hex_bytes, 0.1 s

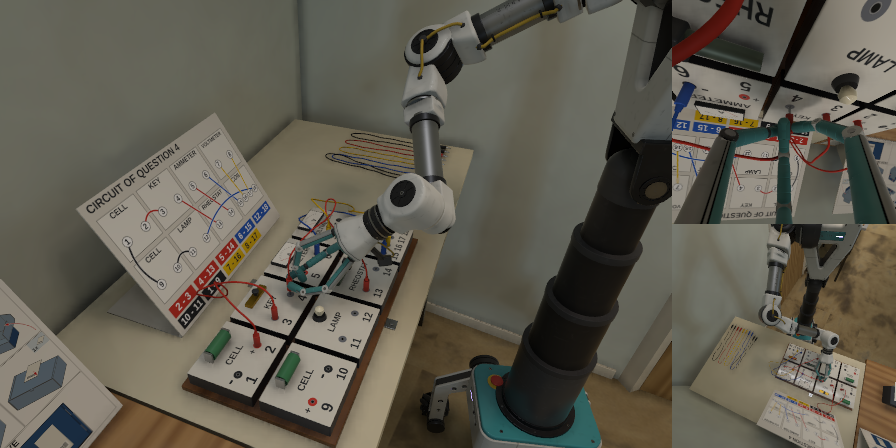R -87 628 662, -75 66 6, -36 -33 -87, 14, tips 0 -3 200, 13 11 197, 18 -10 178. Base. Camera 711, 0 60 80, 100 0 0

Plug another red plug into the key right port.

8207E881A800800800FF4800800800800800800800800800800800800
